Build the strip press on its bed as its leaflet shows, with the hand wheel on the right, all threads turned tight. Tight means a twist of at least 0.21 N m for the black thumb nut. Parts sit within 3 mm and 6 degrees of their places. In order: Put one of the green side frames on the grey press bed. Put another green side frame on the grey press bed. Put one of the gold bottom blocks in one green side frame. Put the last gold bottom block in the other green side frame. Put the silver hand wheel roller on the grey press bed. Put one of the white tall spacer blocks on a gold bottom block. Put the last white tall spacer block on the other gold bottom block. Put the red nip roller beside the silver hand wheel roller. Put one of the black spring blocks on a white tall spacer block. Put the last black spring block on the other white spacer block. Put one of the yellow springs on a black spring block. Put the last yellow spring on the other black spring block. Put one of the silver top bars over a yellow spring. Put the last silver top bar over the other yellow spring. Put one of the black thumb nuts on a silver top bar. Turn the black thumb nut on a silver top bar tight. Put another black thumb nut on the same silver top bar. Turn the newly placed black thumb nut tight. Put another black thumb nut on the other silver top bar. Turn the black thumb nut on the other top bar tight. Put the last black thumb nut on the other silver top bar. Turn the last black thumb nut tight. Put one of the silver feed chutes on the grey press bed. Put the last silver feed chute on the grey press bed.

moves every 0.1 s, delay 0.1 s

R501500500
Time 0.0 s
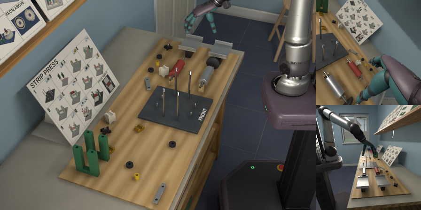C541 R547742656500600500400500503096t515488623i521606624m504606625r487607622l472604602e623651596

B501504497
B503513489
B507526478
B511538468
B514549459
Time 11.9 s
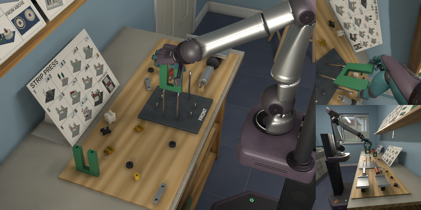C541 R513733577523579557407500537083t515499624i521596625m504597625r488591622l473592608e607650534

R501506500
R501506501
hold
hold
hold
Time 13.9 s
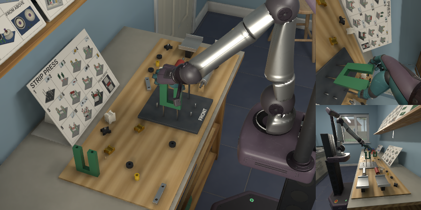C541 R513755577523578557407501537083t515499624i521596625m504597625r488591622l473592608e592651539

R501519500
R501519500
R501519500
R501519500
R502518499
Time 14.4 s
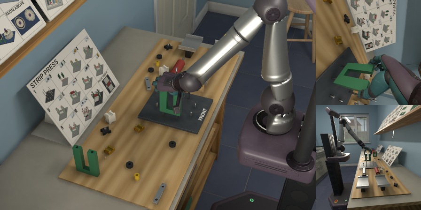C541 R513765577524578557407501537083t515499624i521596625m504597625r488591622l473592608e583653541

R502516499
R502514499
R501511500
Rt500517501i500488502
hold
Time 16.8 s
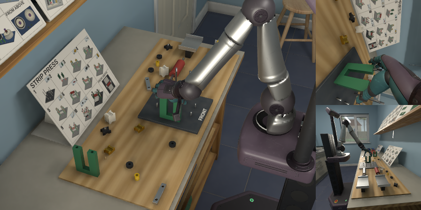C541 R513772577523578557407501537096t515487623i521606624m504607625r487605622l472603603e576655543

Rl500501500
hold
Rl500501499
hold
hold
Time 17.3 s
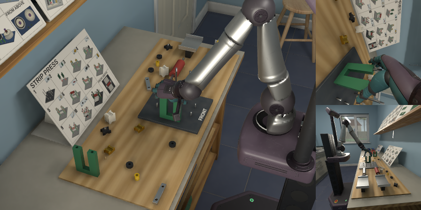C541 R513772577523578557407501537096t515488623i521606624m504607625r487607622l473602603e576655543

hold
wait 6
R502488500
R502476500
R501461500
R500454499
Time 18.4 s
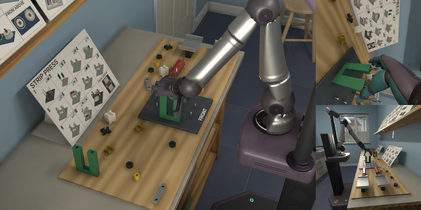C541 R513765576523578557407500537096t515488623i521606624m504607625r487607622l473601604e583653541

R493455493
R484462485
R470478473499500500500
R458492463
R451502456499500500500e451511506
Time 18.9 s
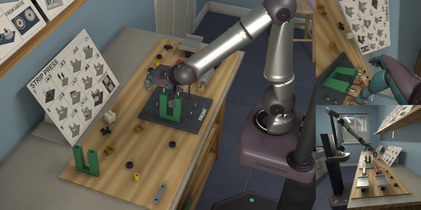C541 R506751570523579557407500537096t515488623i521606624m504607625r487607622l473601604e590652539

R448506453499500501500
R449506453499500501500
R449506454499500501500
R450506454499500501500
R450506454
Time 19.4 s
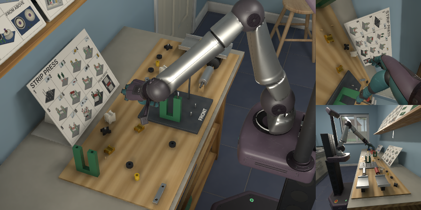C541 R481754548523580556407501538096t515488623i521606624m504607625r487607622l473602604e564660539

R450506454499500501500
R450506454
R449506454499499501500e455536481
R449506454499499501500e457540479
R449505454
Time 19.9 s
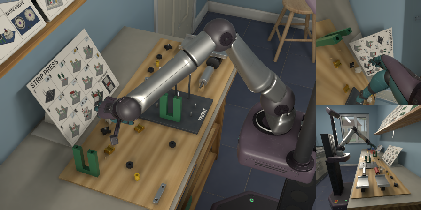C541 R459757528522581555407501537096t515488623i521606624m504607625r487607622l473602604e543674531

R450506455499500501500
R452507456499500501500
R456509460
R469513472499499501500
R483517484
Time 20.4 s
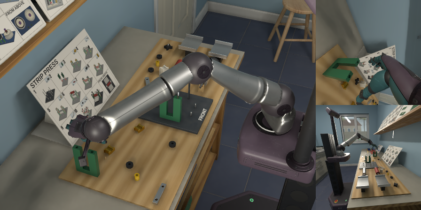C541 R440760511523581554407501538096t515488623i521606624m504607625r487607622l473602603e531692519

R495513495
hold
hold
R501500501
Rl499502499
hold
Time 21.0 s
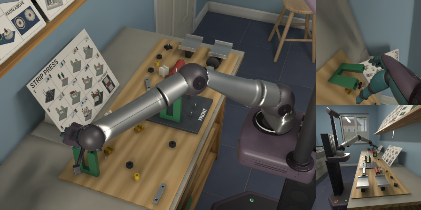C541 R437765508522582554407500537096t515488623i521606624m504607625r487607622l473602603e528699515

hold
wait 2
R501498501
hold
hold
R502499501
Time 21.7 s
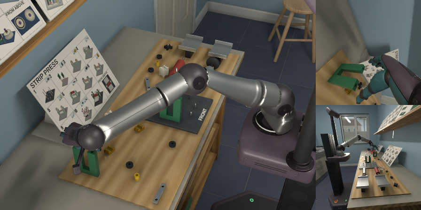C541 R436765509522582554407500537096t515488623i521606624m504607625r487607622l472604602e528699516

hold
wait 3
R501506501
R502513501500501501500
R502519501
R502520500
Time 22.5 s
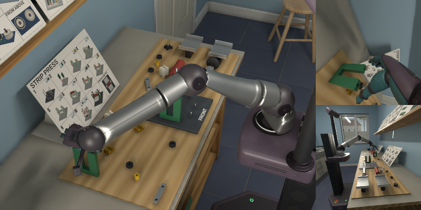C541 R437768509522582553407500537096t515488623i521606624m504607625r487607622l472604602e527700516

R501519500
R501517500
R501511501
hold
R502500501
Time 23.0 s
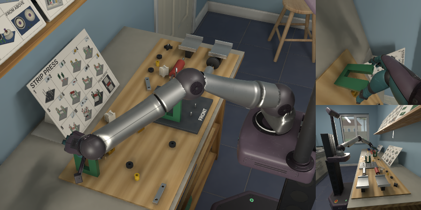C541 R436775509521582553407500538096t515488623i521606624m504607625r487607622l472604602e526703515

Rt500509502i500492501m500494500r500494500l500496502
Ri500491501m500488500r500488500l500491505
Rt500503501i500493501m500488500r500489500
Ri500495500m500495500r500496500
Rt500504502m500499500r500496500l501497501
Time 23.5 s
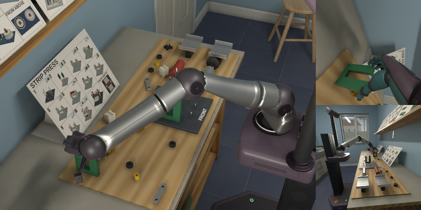C541 R437775509521582553407500538089t515493624i521596626m504596625r488595622l472595607e526703515

Rt500518503i499490501m500496500
Rt500532503i499484502m500492500
Rt500535501i499482501m500490500r500495500
Ri499484500m500487499r501494500l500499501
Rt501531500i499488500r501493500
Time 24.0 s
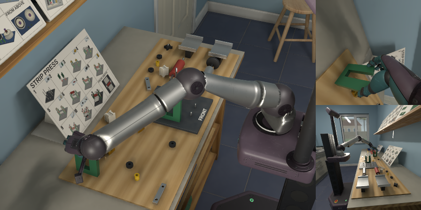C541 R437775509521582553407500537078t515500626i522589627m504597625r487593621l473594607e526703515

Rm501485499r501493500
hold
Rr501497500
Rr502502500
R501498501e498503503
R501490501
R501479501i498487500r501499501
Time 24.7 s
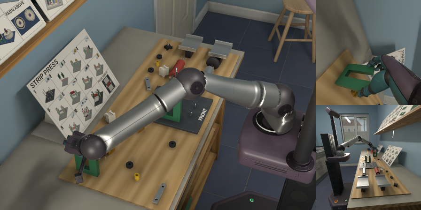C541 R437775509521582554407500537078t515500626i522589627m504598625r487590621l473592608e526703515

R503461504r501497501
R508448507
R517444517
R525445526
R535455538501500499500t498529500e530449532
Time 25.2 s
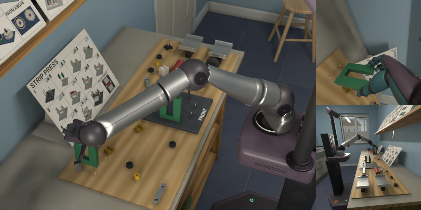C541 R438760511521582553407500538078t517501626i522590627m504598625r487589622l473592608e530694518

R541466545e535450535
R545476550502500499500e538454535
R547480550t497529500
R547481551502500499500
R547482551
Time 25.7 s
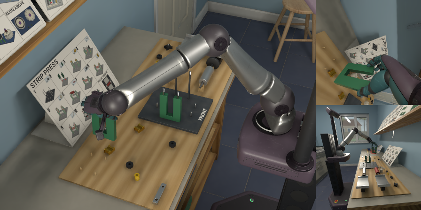C541 R457745532521581555407500537078t517501626i522590627m504598625r487589622l473592608e549669534

R547482552
R547483551501500500500
R547482551
R547482551502500499500
R547482551t497529500m500484500r502498500
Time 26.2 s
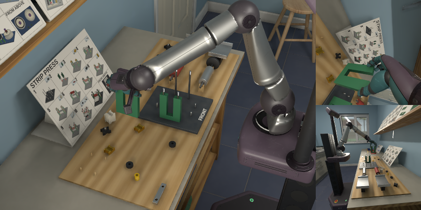C541 R477738554521580556407499537078t516501626i522590627m504598625r487589622l473592608e572656541

R547483551502500499500
R547482551
R547482551
R547482552501500500500
R547483551502500499500
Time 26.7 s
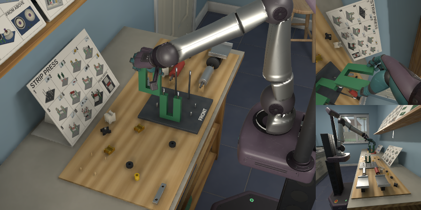C541 R495732574522578558407499536078t516501626i522590627m504598626r487590622l473592608e590651540

R547483551
R547483551502500499500
R546483551
R545486549502500500500
R538499541
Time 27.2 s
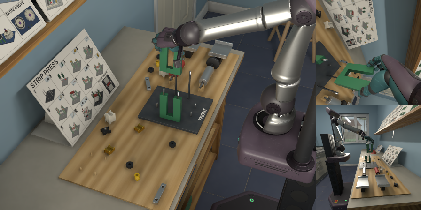C541 R517724598523577560407500536078t516501626i522590627m504598626r487590622l473592608e610651532

R529513531t497528500m501483499
R517523518
R508524509
R503517502
hold
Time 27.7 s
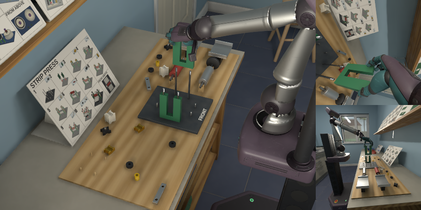C541 R526730608523576560407499536078t515501626i522590627m504598626r487590622l473592608e611651531

hold
hold
R501502500501499500500
R501504500501498500500
R501506500
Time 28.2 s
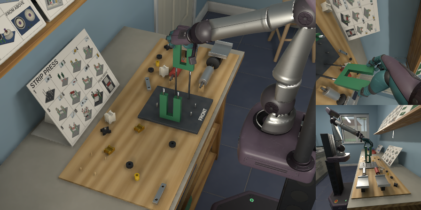C541 R526732608522576561407499536078t515501626i522590627m504598626r487590622l473592608e610651531

R501506500
R501506500
R501505500
hold
hold
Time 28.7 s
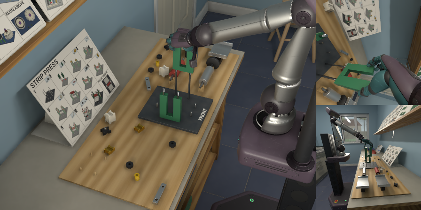C541 R526735608522576561406499534078t515501626i522590627m504598626r487590622l473592608e609650532

hold
R501499499
hold
R501503499
R501509500
R501515500
R501518500t499528500i497487499r502497500
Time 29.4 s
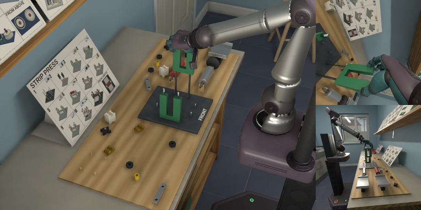C541 R526738608522576562406499535078t515501626i522590627m504598626r487590622l473592608e607650533

R500519499500501501500
R502523499t502527500r503494500
R503526499
R501520499m500483499r502497500
R501519499i498487500m500484499r502499500
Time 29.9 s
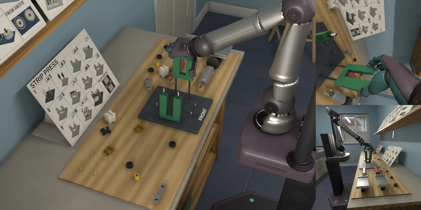C541 R526746608522576562406498535078t516500626i521589626m504597626r487589622l473592608e603650536

R501520499
R501520499
R501520499
R501519499
R501520500
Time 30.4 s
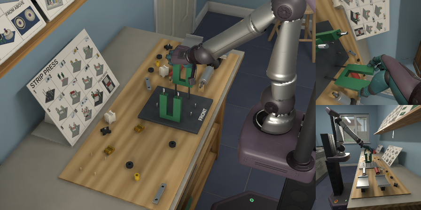C541 R526755608521576562406498535078t516500626i521590626m504598626r487590622l473592608e597651540

R501519500
R501519499
R501519499
R501520499
R502519499
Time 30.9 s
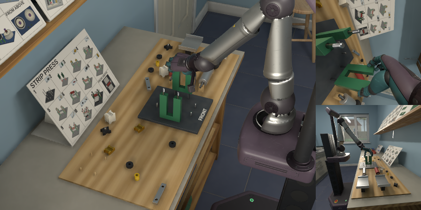C541 R526763608521576562406498535078t515500626i521590626m504598626r487590622l473592608e590652545

R502518499
R501515499e487505515
R501513499t498527500r503497501e489505513
R501509499
hold
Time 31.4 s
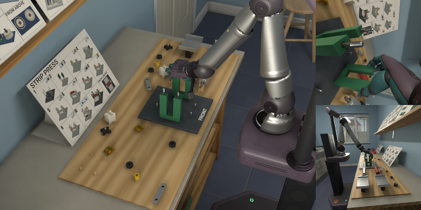C541 R526771608521576561406498535078t515500626i521590626m504598626r487590622l473592608e584654551

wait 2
R502500500t499514501i499493500m500492500r501498500
Rt501500500i500500499m500499500r500499500
Rt500498500i500502500m500502500r500502500l500502499
Rt500497499i500505500m500504500r500505500l500504498
R501500500t500494499i500514499m500507500r501514500l500510495
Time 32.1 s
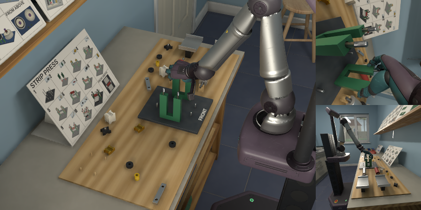C541 R526772608521576562406498535083t515498626i521591626m504600626r487590622l473593608e583654552

Rt500492498i500515498m500507500r501516499l500511495
Rt500493498m500504499r501514498l500507497
Rr500506499l500503498
R501499500t500497499i500500501r500501500
hold
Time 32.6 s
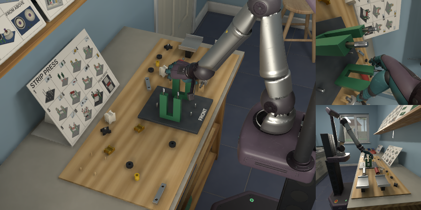C541 R526772608522576561406498535096t515490623i521607624m504606625r488608621l472604602e582654552

Rl500499501
hold
Rl500500501
hold
hold
